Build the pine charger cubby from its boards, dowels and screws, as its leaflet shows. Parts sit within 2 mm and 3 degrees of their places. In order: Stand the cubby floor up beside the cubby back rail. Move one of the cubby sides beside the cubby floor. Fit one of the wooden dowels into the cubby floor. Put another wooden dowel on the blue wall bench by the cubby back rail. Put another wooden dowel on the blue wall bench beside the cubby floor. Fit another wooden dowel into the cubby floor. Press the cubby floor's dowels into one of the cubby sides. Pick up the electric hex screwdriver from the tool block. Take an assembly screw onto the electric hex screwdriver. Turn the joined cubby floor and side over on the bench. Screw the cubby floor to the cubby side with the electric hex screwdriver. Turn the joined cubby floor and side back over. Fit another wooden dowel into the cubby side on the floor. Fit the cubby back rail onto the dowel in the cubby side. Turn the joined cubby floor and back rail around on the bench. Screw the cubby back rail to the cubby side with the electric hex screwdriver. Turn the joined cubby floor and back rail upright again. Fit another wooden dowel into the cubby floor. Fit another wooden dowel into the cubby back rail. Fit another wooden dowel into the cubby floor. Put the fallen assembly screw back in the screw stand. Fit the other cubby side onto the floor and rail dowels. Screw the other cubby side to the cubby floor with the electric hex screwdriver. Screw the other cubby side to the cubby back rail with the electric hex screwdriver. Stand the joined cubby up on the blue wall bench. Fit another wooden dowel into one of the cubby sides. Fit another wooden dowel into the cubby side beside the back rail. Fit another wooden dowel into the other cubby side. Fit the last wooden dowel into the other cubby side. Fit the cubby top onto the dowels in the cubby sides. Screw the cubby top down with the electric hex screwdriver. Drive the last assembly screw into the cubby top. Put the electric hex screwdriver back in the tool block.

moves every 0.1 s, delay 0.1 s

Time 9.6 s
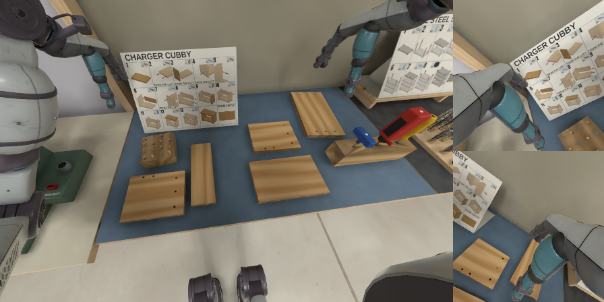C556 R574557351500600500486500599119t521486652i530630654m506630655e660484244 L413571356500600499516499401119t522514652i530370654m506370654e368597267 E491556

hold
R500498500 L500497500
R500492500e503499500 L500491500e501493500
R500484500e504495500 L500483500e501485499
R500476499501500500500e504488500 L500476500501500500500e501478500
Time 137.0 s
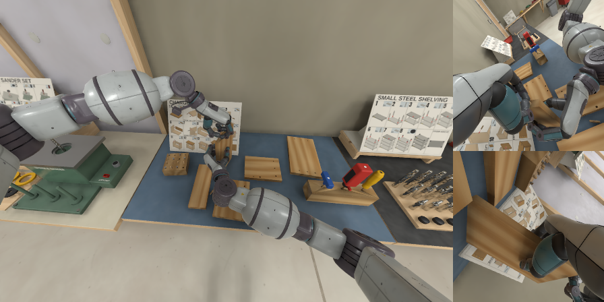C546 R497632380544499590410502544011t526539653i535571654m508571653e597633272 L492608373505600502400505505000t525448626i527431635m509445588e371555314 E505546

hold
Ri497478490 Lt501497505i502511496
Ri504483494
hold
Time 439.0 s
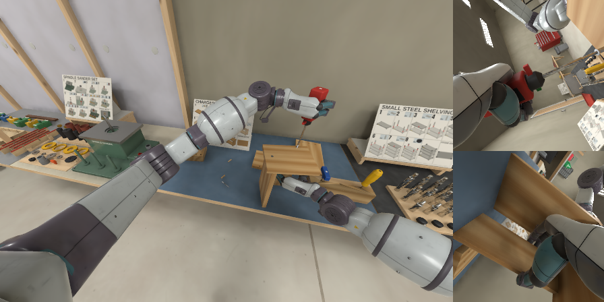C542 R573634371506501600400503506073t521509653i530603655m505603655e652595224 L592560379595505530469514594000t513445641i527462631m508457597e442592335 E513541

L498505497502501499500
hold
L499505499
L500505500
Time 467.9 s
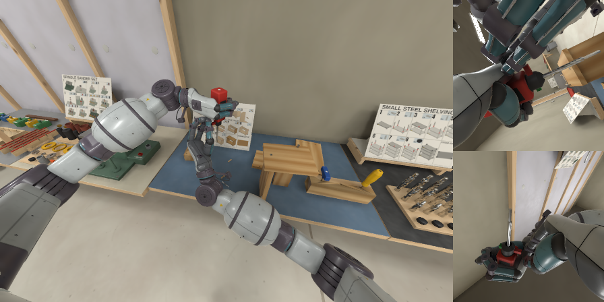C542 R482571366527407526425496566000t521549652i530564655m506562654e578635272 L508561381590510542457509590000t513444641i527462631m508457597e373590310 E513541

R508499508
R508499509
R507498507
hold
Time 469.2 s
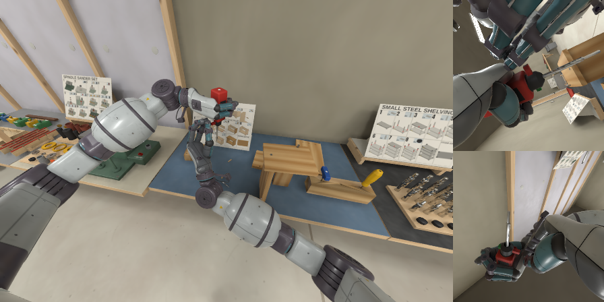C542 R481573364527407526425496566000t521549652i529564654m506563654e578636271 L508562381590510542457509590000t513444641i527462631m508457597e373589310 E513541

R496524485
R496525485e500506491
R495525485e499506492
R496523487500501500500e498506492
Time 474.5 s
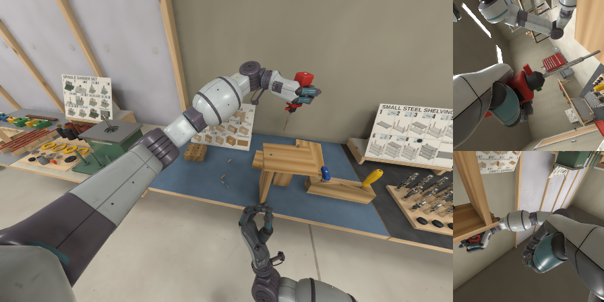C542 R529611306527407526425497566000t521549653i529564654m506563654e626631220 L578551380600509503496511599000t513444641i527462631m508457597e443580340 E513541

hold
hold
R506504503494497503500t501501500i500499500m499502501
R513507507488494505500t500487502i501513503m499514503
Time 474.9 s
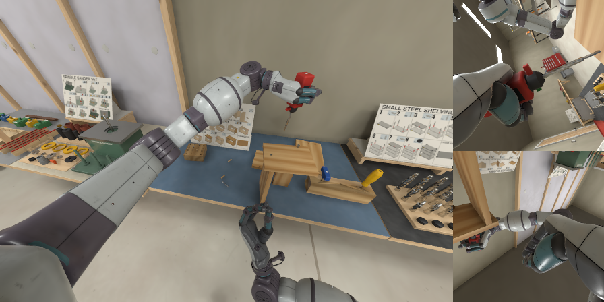C542 R529611306527408526425497566000t521549653i529564654m506563654e626631220 L579551380600509503496511599000t513444641i527462631m508457597e444580340 E513541

R518509508485493507500t500464503i501538503m499536504
R518509508485493507500t501451500i500550499m500548500
R517509509484493507500t501461498i500539497m501536498
R517508510484493506500i499521496m501520497
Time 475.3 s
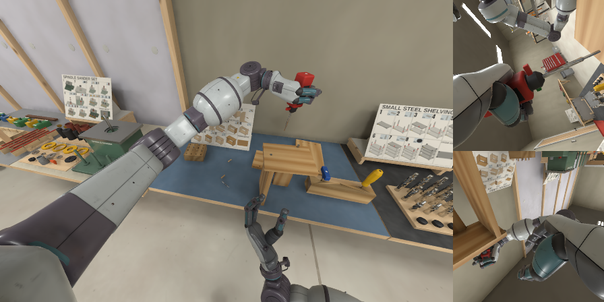C542 R536616310532418548419502559072t521511655i530605657m505603657e631627216 L579551380600509503496511599000t513444641i527462631m508457597e444580340 E513541

R517508509484492507500i500507499m500510499
R518508509484492507500m500506499
R518508509484493507500e521474494
R518508509485493506500
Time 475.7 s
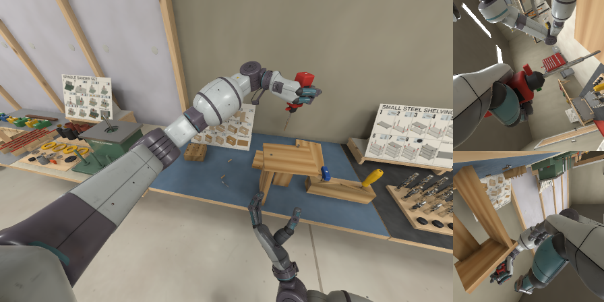C542 R543620315534435568413506549099t522498653i530618655m506618655e639618212 L579551380600509503496511599000t513444641i527462631m508457597e444580340 E513541

R518508510485492506500
R518508511484492507500
R518508511484493507500
R518507510484493506500
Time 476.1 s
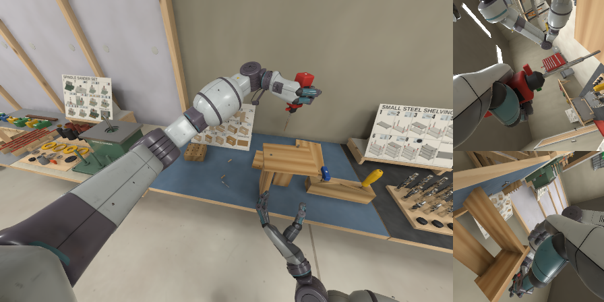C542 R551624320532455583408507539100t522498653i530618655m506618654e648607209 L579552380600509503496511599000t513444641i527462631m508457597e444580340 E513541

R518507510484492506500
R518507510484492507500
R518508511484493507500
R519508512484493507500
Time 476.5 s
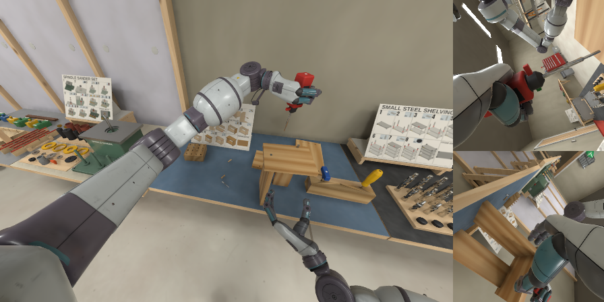C542 R558629324526478594404506528100t522498653i530618655m506618654e655595206 L579552380600509503496511599000t513444641i527462631m508457597e444580340 E513541

R519507512485492507500
R518507510486492506500
R511504507490495503500
hold
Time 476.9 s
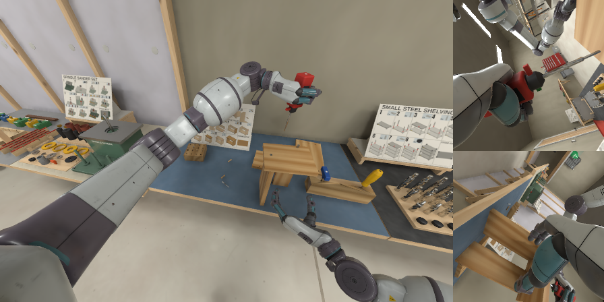C542 R566633329518499598402501518100t522498653i530618655m506618654e659584203 L579552380600509503496511599000t513444641i527462631m508457597e444580340 E513541

hold
R500500499
R501500502
R505500515500498500500e501498508
R509500529500495500500e500499514
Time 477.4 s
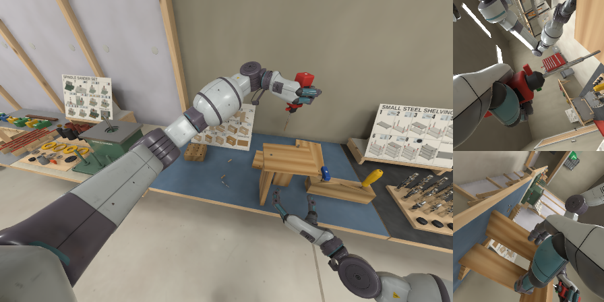C542 R566633329517501599401502517100t522498653i530618655m506618654e660582203 L579552380600509503496511599000t513444641i527462631m508457597e444580340 E513541

R511500537500493500500e499500517
R511501538500493500500e498502518
R511499537500494500500e498501520
R510500535500494500500e498500523
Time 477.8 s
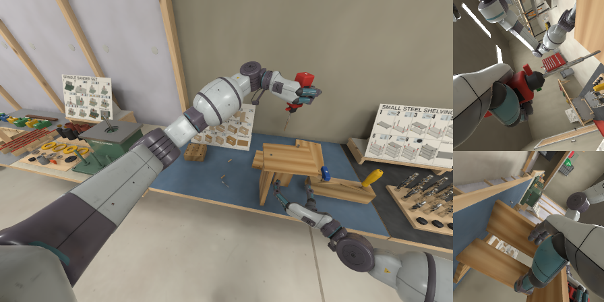C542 R570633343509501600400501509100t522498653i530618655m506619654e660582209 L579552380600509503496511599000t513444641i527462631m508457597e444580340 E513541

R507500533500496500500e497500524
R505500531500498500500e496502523
R501499529500499500500
R500500525
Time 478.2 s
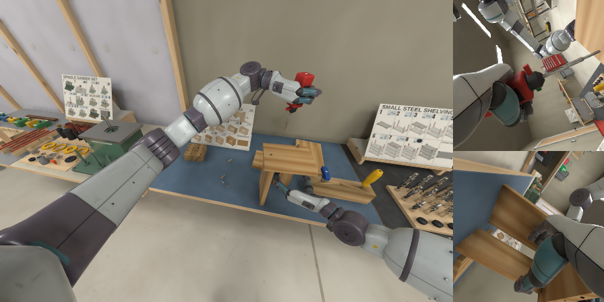C542 R573633357504501600400501504100t522498653i530618655m506618654e659583219 L579551380600509503496511599000t513444641i527462631m508457597e444580340 E513541

R500499516
hold
R500500500
hold
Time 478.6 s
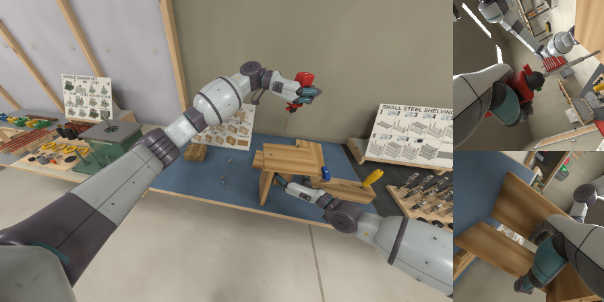C542 R573633364503501600400501503100t522498653i530618655m506619654e657584224 L579551380600509503496511599000t513444641i527462631m508457597e444580340 E513541

hold
hold
R499500500
R499500500
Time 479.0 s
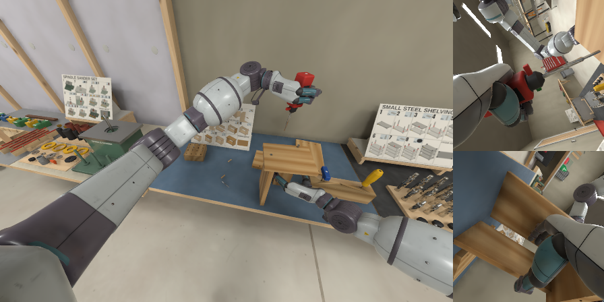C542 R573633364503501600400501503100t522498653i530618655m506618654e657584224 L579551380600509503496511599000t513444641i527462631m508457597e444580340 E513541

hold
hold
R498499503500505500500
R497499505500510500500
R495500505500512500500
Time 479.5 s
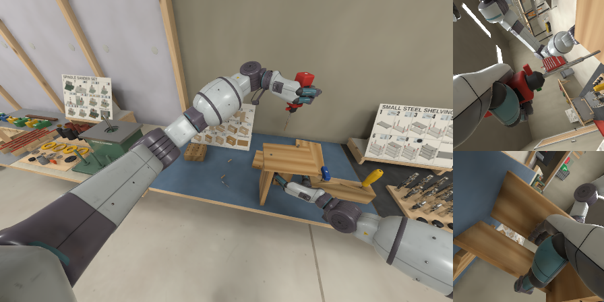C542 R573633364506501600400502506100t522498653i530618655m506618654e657586224 L579551380600509503496511599000t513444641i527462631m508457597e444580340 E513541

R496500507500513500500
R498501510499511499500
R501501512
R502500511500502500500
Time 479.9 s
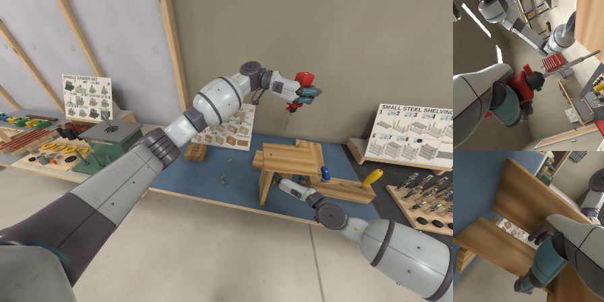C542 R572633367521501598402502521100t522498653i530618655m506618654e652595224 L579551380600509503496511599000t513444641i527462631m508457597e444580340 E513541

hold
hold
hold
hold
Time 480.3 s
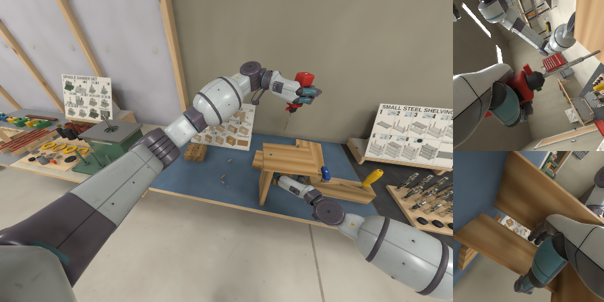C542 R573633370523501597403502523100t522498653i530618655m506618654e652596226 L579551380600509503496511599000t513444641i527462631m508457597e444580340 E513541

Rt500503500i500499500m500498500
Rt500507500i500495500m500495500
Rt500510500i500492500m500491500
Rt500511500i500490500m500489500
Rt500511500i500489500m500489500
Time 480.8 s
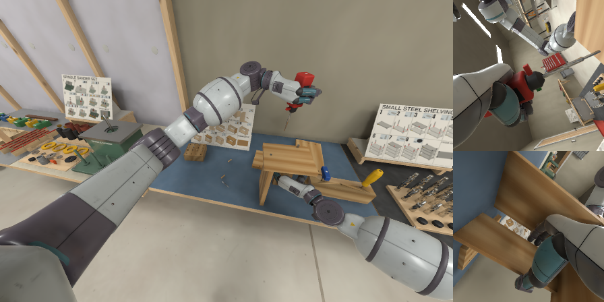C542 R573633370523501597403502523089t522504653i530613655m506613654e652596226 L579551380600509503496511599000t513444641i527462631m508457597e444580340 E513541

Rt499500500i500489500m500489500
Ri500495500m499500500
Rt500516500i500493500m500497500
Rt502535497i500485499m500493499
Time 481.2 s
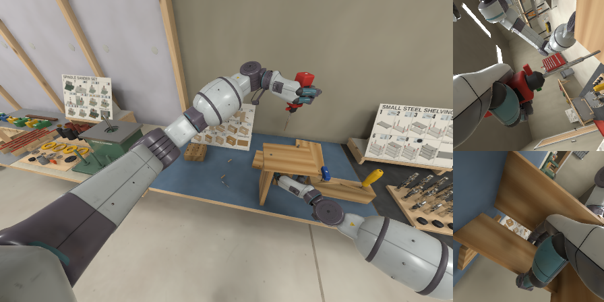C542 R572633370523501597403502523077t521506653i530604655m506604655e652596226 L579551380600509503496511599000t513444641i527462631m508457597e444580340 E513541

Rt503546492i499476497m501487498
Rt503543492i499474496m500486497
Rt503543492i499472496m500484497
hold
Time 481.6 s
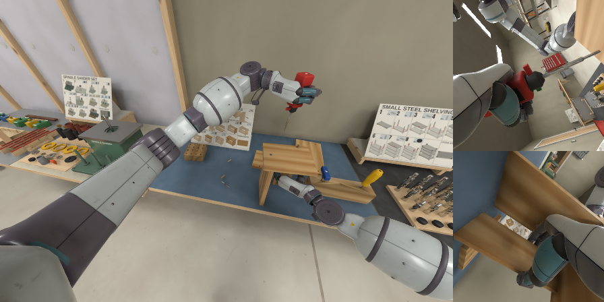C542 R573633370523501597403502523073t521511653i529605655m505605654e652596226 L579551380600509503496511599000t513444641i527462631m508457597e444580340 E513541

hold
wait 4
R500499501500498500500
R501499501500495500500
R501499501501493500500
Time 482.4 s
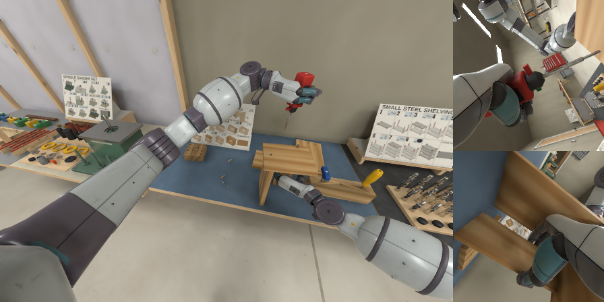C542 R573633370521501598402502521073t521511653i529605655m505605654e652596226 L579551380600509503496511599000t513444641i527462631m508457597e444580340 E513541

R502499500500494500500
R501499500500496500500e499503495
hold
hold
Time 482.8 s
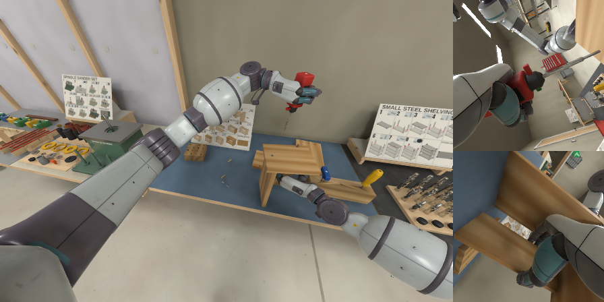C542 R573633371515501599401502515073t522511653i529605655m505605654e651597224 L579551380600509503496511599000t513444641i527462631m508457597e444580340 E513541

hold
hold
hold
R500498499
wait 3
R499498500t501522498i500486499m500492499
Rt499500500i500499500m500499500
Rt500499500i500501500m500501500
hold
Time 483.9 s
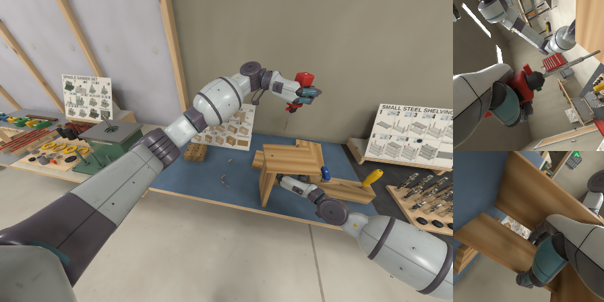C542 R573633371515501599401502515076t522509653i530606655m506606655e651598223 L579552380600509503496511599000t513444641i527462631m508457597e444580340 E513541

Rt500501500i500501500m500501500
Rt499500500m500501500
Rt499496500i499505500m500505500
Rt499491500i500509500m500509500
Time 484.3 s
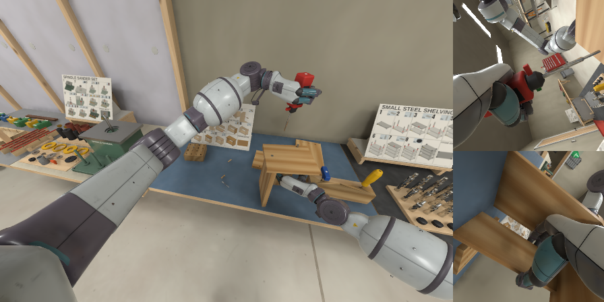C542 R573633371514501599401502514079t522508653i530607655m506607655e651598223 L579552380600509503496511599000t513444641i527462631m508457597e444580340 E513541

Rt499489500i500511500m500510500
Rt500493500i500507500
Rt500498500i500502500m500502500
Ri500499500
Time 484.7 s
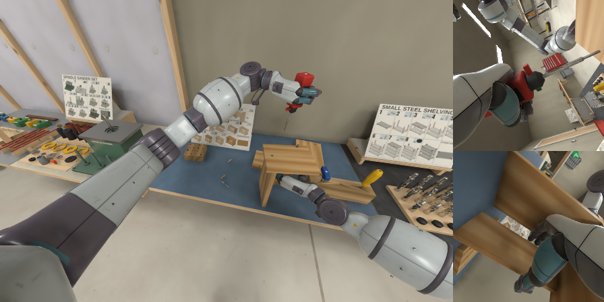C542 R573633371514501599401502514098t521499653i530617655m506617655e651598223 L579552380600509503496511599000t513444641i527462631m508457597e444580340 E513541

Rt500501500
Rt500501500
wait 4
R500501500
hold
hold
hold
R499500490
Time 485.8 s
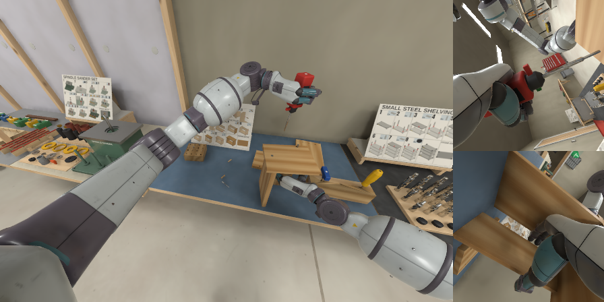C542 R573633371514501599401502514098t521499653i530617655m506617655e651598223 L579552380600509503496511599000t513444641i527462631m508457597e444580340 E513541

R498500479
R498500470
R497499467
R496500460500499500500e510486476
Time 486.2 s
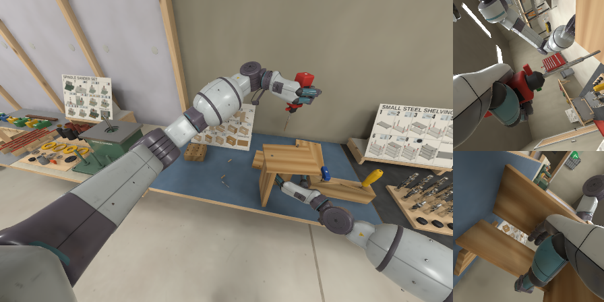C542 R572633362514501599401502514098t521499653i530617655m506617655e653596218 L579552380600509503496511599000t513444641i527462631m508457597e444580340 E513541

R495499455500498501500e511482474
R496498453501498501500e511480472
R496499452501498501500e510480472
R496499451501498500500
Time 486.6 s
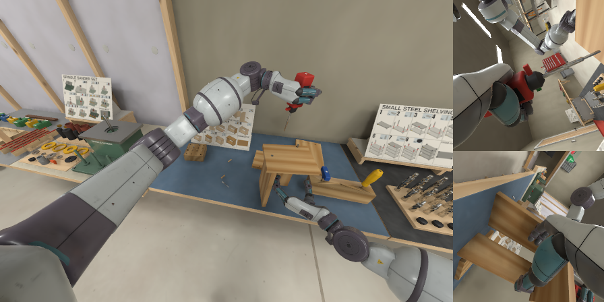C542 R570633344512501599401501512098t521499653i530617655m506617655e657590207 L579551380600509503496511599000t513444641i527462631m508457597e444580340 E513541

R496499455500498500500
R497499472
R499500489
hold
